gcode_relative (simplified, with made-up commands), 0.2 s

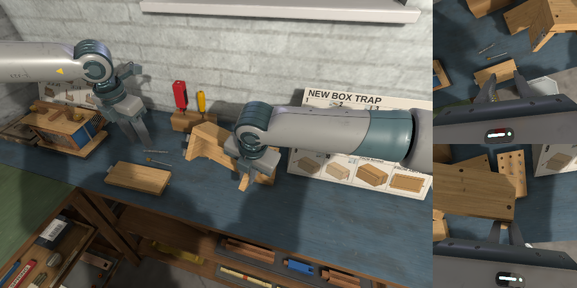R 614 -15 114, 22 5 -97, -26 -96 -11, 19. L 603 317 196, 12 -2 -99, -18 -98 0, 50. Base. Camera 226 -61 636, 67 24 -70, 30 -95 -4

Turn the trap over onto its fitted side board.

T1 G91 G1 X18.0 Y1.8 Z2.3 A4.8 B12.0 C-1.2 S0.0
